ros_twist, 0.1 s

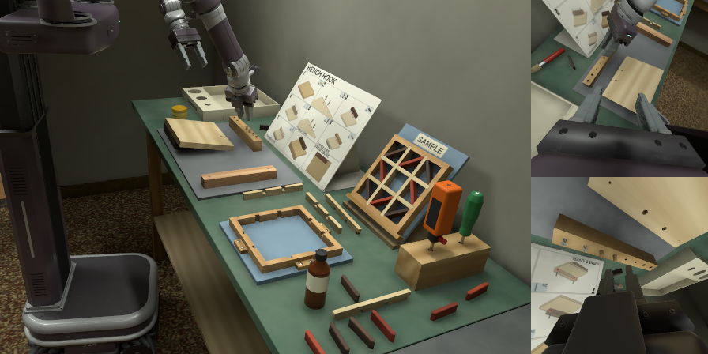R 544 39 101, 22 44 -87, -84 54 5, 23. L 383 171 238, 36 -56 -75, -83 -56 1, 60. Base. Camera 323 -1449 637, 18 87 -45, 98 -17 6

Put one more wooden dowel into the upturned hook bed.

right_twist: {linear: {x: 0.015, y: 0.008, z: -0.033}, angular: {x: 0.01, y: -0.05, z: 0.07}}
right_gripper: {position: 0.023}
left_twist: {linear: {x: 0.000, y: 0.003, z: -0.001}, angular: {x: 0.00, y: 0.00, z: 0.00}}
left_gripper: {position: 0.060}
cmd_vel: {linear: {x: 0.000, y: 0.000}, angular: {z: 0.00}}
